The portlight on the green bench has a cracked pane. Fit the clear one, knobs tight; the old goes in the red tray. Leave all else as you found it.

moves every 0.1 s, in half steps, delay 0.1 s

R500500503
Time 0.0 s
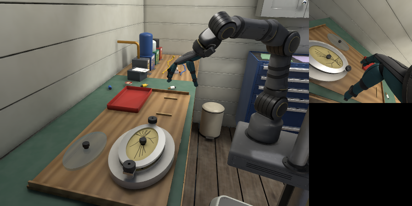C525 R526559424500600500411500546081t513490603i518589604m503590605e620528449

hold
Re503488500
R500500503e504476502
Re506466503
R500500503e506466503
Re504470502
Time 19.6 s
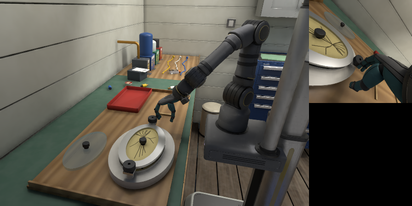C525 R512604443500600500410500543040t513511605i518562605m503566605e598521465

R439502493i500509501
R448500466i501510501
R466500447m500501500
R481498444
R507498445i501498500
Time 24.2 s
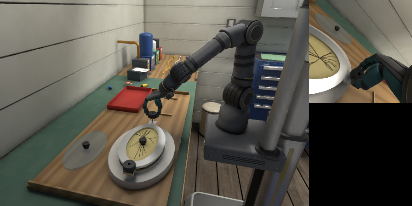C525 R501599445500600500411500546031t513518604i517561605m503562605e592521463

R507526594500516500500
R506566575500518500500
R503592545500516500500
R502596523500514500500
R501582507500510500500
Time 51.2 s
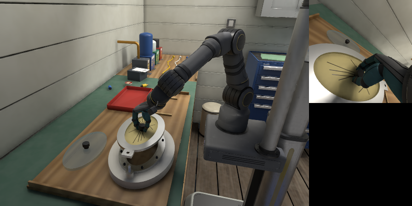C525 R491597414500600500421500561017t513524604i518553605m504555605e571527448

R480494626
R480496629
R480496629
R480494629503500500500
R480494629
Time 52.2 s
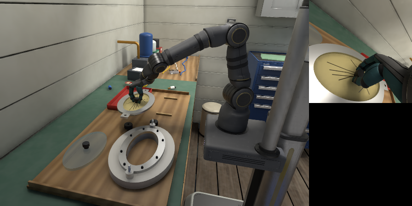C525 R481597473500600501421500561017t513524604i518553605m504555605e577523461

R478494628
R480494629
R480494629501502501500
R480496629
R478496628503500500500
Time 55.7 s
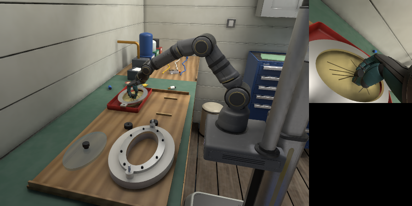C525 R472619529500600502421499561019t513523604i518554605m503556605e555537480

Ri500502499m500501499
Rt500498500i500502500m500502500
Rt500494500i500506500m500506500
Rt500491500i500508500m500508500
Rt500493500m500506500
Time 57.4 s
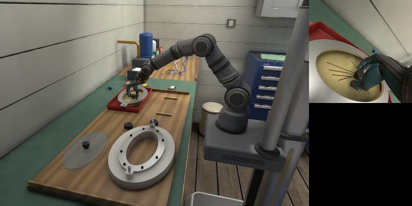C525 R472619529500600502421499561038t513514604i518564605m503565605e555537480

R499448496500490500500t500499500i499501500m500501500
R492426470500482500500
R482428435500476500500
R471448399500472500500
R465476375500472500500
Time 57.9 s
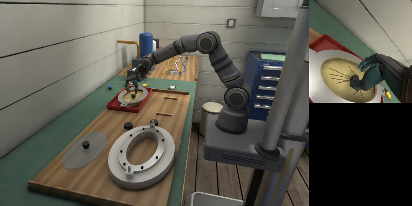C525 R470607522500600502414499551039t513513604i517565605m503565605e561532478

R461494362499474499500
R461500359499474499500
R460498361497474500500
R460500361499474501500
R460500361499474501500
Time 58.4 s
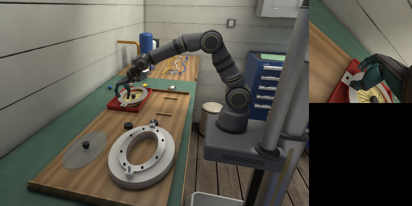C525 R461605490500600502405500532039t513513604i517565605m503565605e559532469

R461500359500474500500
R461500359499474499500
R461500359499474499500
R460500361497474500500
R460498361499476501500
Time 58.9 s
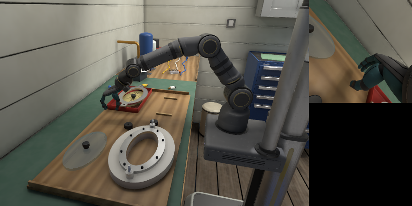C525 R452605458500600501401500511039t513513604i517565605m503565605e552536461

R460498361499476501500
R460498361499474501500
R462500367497474500500
R465502375497476500500
R474510402500480500500
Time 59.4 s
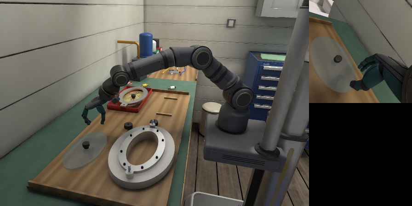C525 R442605425501600500400501491039t513513604i517565605m503566605e541549451

R482518433500484500500
R489522467
R495522488499496501500
R500518500
R501514504
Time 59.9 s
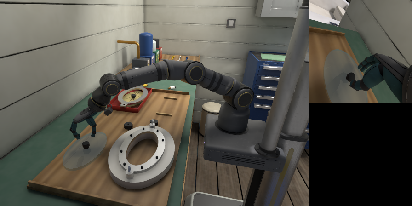C525 R439610413501600501402501482039t513513604i517565605m503566605e537557447

R500508503
hold
hold
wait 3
R501498504
hold
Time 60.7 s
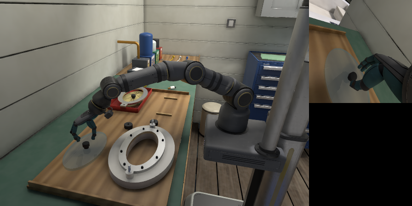C525 R439611413500600500402500482039t513513604i517565605m503566605e537557447

hold
hold
R499518501t500503500i500498500m500497500
R496536501t500504500m500499500
R496546501t500511499i500494500m500497500
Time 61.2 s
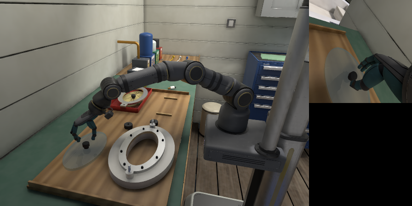C525 R438615414500600500402500482035t513516604i517564605m503564605e537558447

R499542501t500501500i501500500m500499500
R501526501t500508499i500495500m500496500
Rt500496500i500501500m500499500
Rm500501500
Rt500500501i500499500m500497500
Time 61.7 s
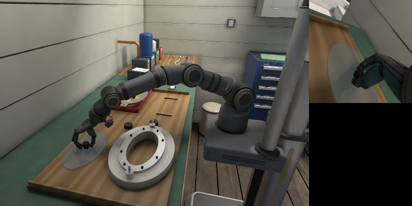C525 R438620414500600500402500482031t513518604i518562605m503562605e536560447

Rt500508500i500492500m500491500
Rt500511500i500489500m500488500
Rt500510500i500489500m500490500
Rt500506498i500498499m500500499
Rt501515495i500495497m500499498
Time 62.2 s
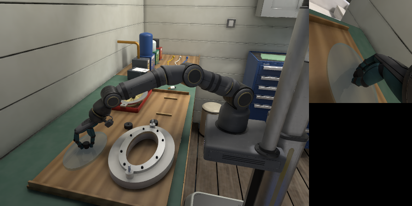C525 R438620414500600500402500482019t513522605i518554606m503554606e536560447

Rt502522491i499491495m501497496
Rt502520492i499489496m501495497
Rt502520493i499486496m501492497
hold
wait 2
R501476501
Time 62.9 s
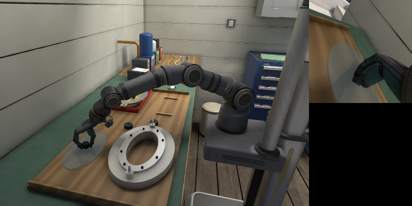C525 R438620414500600500402500482017t513525604i517555605m504555605e536560447

R501450501
R507416502
R517398501
R545404497e539430516
R574424492
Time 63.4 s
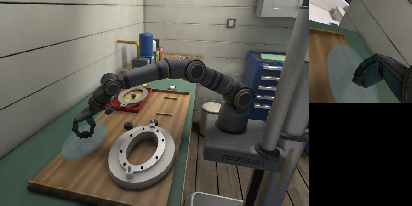C525 R441604413500600500402500482017t513525604i517555605m504555605e540552448

R601452489
R611472488
R617488489500500500500
R617494489
R617498489
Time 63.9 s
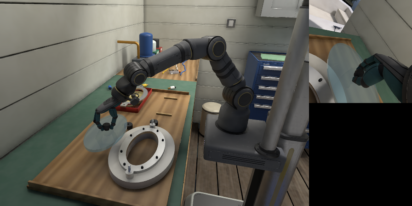C525 R468597410499600500402499482017t513525604i517555605m504555605e560532451

R615498487
R614498488
R607500490
R580516492
R547530495
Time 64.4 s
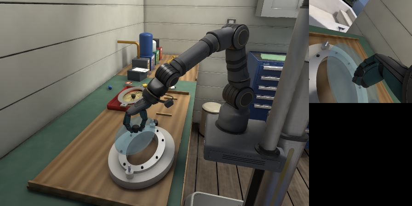C525 R490598407499600500402499482017t513525604i517555605m504555605e578523454

R518536499
R504528502
R500520503
R499514501
R500508500
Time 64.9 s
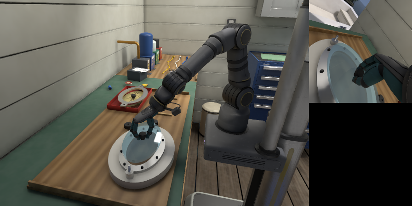C525 R492605406500600500402500482017t513525604i517555605m504555605e577524453

hold
hold
hold
R500504503499504499500
R501510501496506498500
R501516501
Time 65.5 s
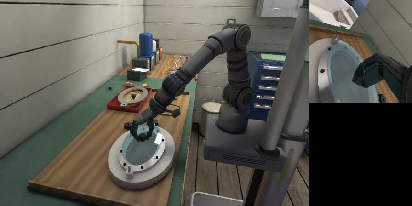C525 R493607406501600499401501484017t513525604i517555605m504555605e576524452

R501516501
R500514503
R500512503
hold
hold
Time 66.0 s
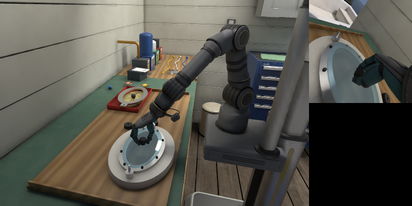C525 R493610406501600499401500485017t513525604i517555605m504555605e575525452

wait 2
R499500501t501516495i500490497m500495499
Rt500505499i500497499m500498500
Rt500499500i500501500m500501500
Rt500499500i500501500m500502500
Rt500499500i500502500m500503500
Rt500498500i500502500m500503500
Rt500494500i500506500m500506500
Rt500492500i500507500m500507500
Rt500492500i500508500m500507500
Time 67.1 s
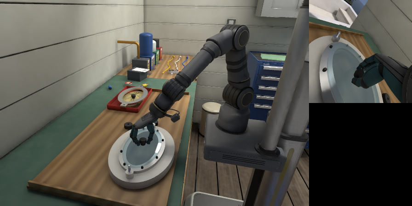C525 R493610406501600499401500485030t513519604i518561605m504561605e575525452

Rt500494500m500505500
R500498503i500504500
R500482503t500501500i500501500m500500501
R500460506500502500500t500508499i500496500m500499500
R498436515500508500500t501517497i500490499m500495499
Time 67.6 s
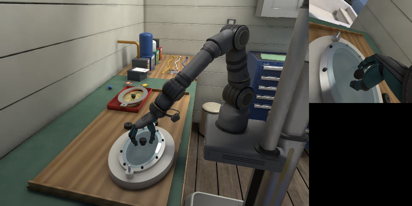C525 R493608406501600499401500485039t513514604i518566605m504565605e576524452

R499428531500518500500t500501500i500499500m500498500
R497444554500530500500i500501500
R498470569503540500500i500503501
R497490568503538500500
R496498552503528500500
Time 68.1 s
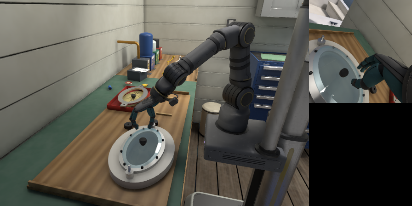C525 R492597416500600499400500505033t513517604i518563605m504563605e582522456

R499500531500516500500
hold
hold
hold
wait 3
R499500501
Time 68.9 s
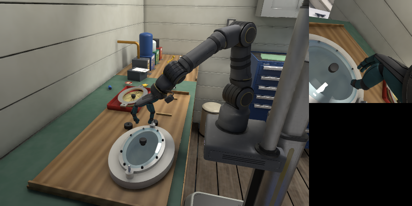C525 R492597421500600500401500515034t513517604i518563606m504563605e583522456

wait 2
Rt500498500i500501500m500499500
Rt500493501i499508501m500492497
Rt500484502i497516501m501479482
Rt500479500i496522499m501475466
Rt500482498i496516498m501483466
Rt500487497i498510497m500496478
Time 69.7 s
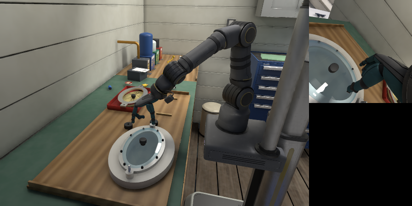C525 R492597421500600500401500515052t513497605i514585605m504537574e583522456

Rt500493498i499504498m501500490
Rm500500495
hold
hold
hold
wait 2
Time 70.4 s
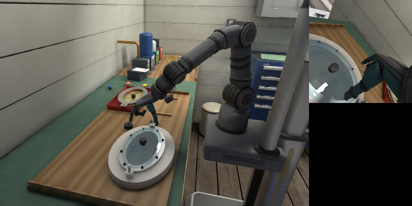C525 R492597421500600500401500515060t513490603i513589603m505537563e583522456

hold
R497500527t500508501i499494501
R496500555501502499500t500511498i499486494
R496500590t500514492i500482487
R495500610t500513487i500487488
R494502630499502499500t500510489i501490493
R493502638499504499500t500510493i500497498
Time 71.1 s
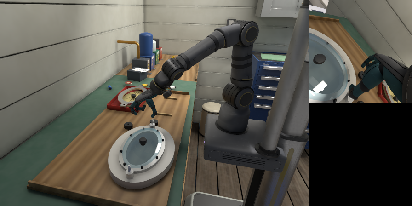C525 R491597441501600500401501516031t513509593i513567592m505537563e587521460

R493502641t500506498i500496500
R493502641t500504499i500497500
R495504640501502499500i500496499m500500499
R493502641501504499500t501512497i502488496m500500497
R493502641t500501500i500499500m501500500
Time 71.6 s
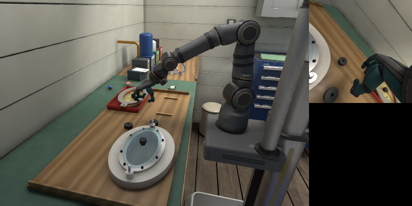C525 R491598470501600499402502518021t513515590i514562591m505537562e588521463

R493502641501502499500t501507498i501493498m500500499
R493502641501502499500t500495501i499506502m500500501
R493502641m500500501
R493502641500502500500
R495506637500502500500
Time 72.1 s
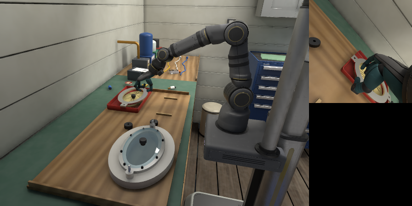C525 R489599505503600499402503521020t513517590i514562592m505537562e578523467

R494524624500502500500
R495544605501502499500
R497558568
R498558534
R501546510
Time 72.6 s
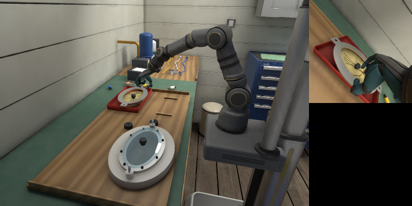C525 R489607526503600499402504522021t513516590i514563592m505537562e566528476

R500532503
R500520500
R500514500
hold
hold
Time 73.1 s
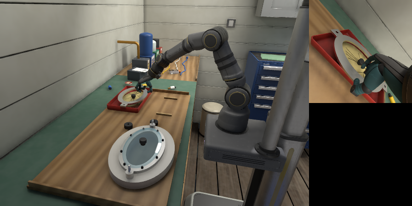C525 R489613526503600500402503522021t513516590i514563592m505537562e565530477

hold
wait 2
R499512499500502500500
R500524497500504500500
R500530497
R500526500
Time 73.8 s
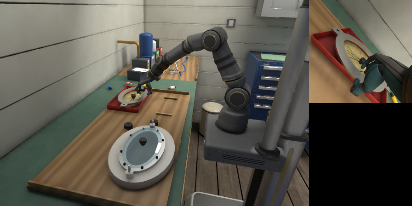C525 R489616526503600499403503524021t513516590i514563592m505537562e564530477

R501516501
hold
R500502500
Rt500503500i500497500
Rt501508500i501492500
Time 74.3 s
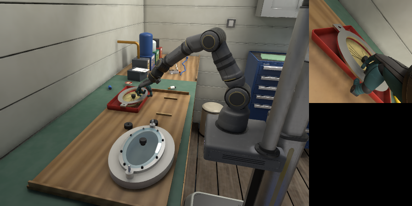C525 R489619526503600499403503524021t513516590i514562592m505537562e564531478

Rt501512500i501488500
Ri501489500
Rt501504499i501496498
Rt501511494i503486491m500500498
Rt502521487i505478483m500500497
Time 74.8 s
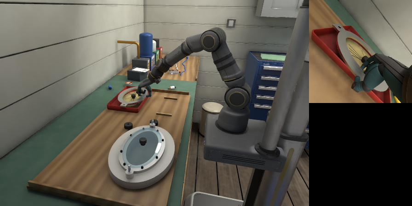C525 R489619526503600499403503524010t514523591i515555591m505537561e564531478

Rt503524485i506476482
Rt503526485i506474482m500500497
Rt504527484
Rm500500497
Ri506474481
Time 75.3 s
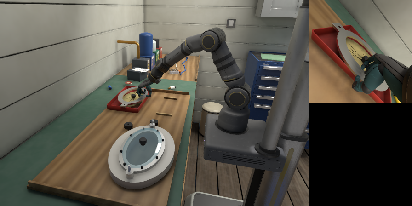C525 R489619526504600499403504524010t514523591i515554592m505537557e563531478

hold
Rm500500498
hold
hold
Rt504526483m500500498
R499498499
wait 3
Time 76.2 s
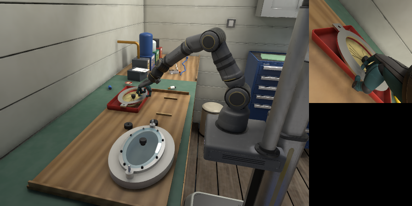C525 R489619526504600499403504524009t514524591i515554592m505537553e563531478

R500496500501500507500
R500494500501500513500
R501492501502500517500
R503488500503500519500
R503484500502502517500
R503480500502500514500
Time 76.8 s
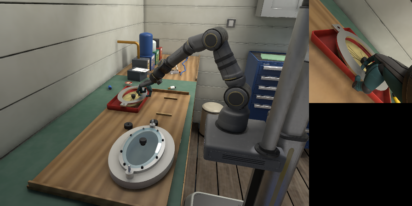C525 R489618526494600501403494524009t514524591i515555592m505537553e568529480

R501476501501500510500
R500470500501500507500
R500468500
R500466500
R501472501500500503500
